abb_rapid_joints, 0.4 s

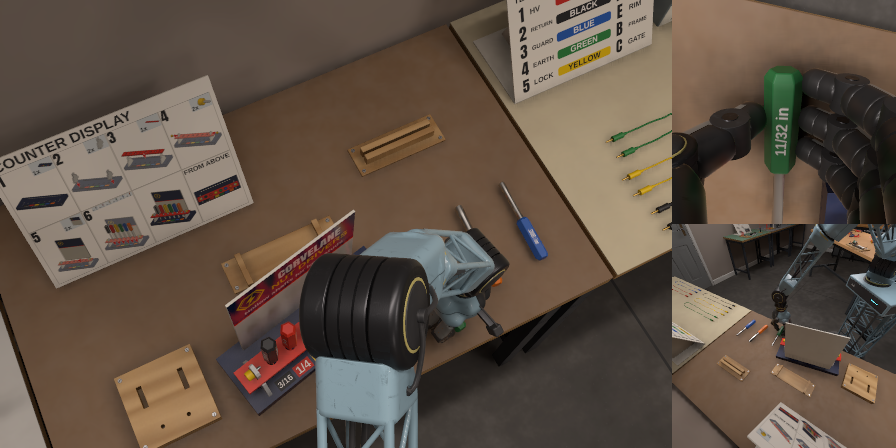R joints -23 51 -28 108 -136 -32 4, 692 22 828, 0 0 -100, -79 61 0, 23, tips 0 -25 176, 30 21 178, 0 21 178, -30 21 178. Torso joints 558. Base. Camera 207 113 2275, 38 11 -92, 30 -95 1
MoveAbsJ [-23.4,51.4,-27.7,107.6,-136.4,-31.9,4.2], vmax, fine, tool0;
g_MoveTo 22.8;
Set_thumb [0.0,-25.2,175.8];
Set_index [30.3,20.7,177.9];
Set_middle [0.0,20.9,178.0];
Set_ring [-30.3,21.1,178.1];
Set_torso [557.9];
Set_base [0.0,0.0,0.0];

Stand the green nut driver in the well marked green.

MoveAbsJ [-17.9,47.3,-26.9,106.1,-133.1,-44.3,9.3], vmax, fine, tool0;
g_MoveTo 8.3;
Set_thumb [0.0,-1.6,166.5];
Set_index [30.3,9.0,174.2];
Set_middle [0.0,9.2,174.3];
Set_ring [-30.3,9.4,174.3];
Set_torso [558.8];
Set_base [0.1,0.0,0.0];
